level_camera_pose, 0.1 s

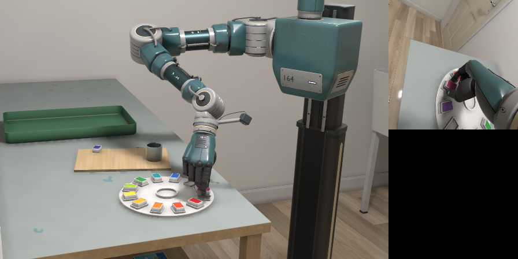R 44 565 1303, -1 100 0, -19 0 -98, 10, tips 15 28 124, 16 61 126, 6 44 69, -10 41 61, -21 40 56. Base. Camera 601, 1 30 95, 100 -3 0
R511641576499600500481500402010t500500500i500500500m500500500r500500500l500500500 B500500500

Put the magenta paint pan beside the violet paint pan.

R511642576499600500481500402000t500505499i501495499
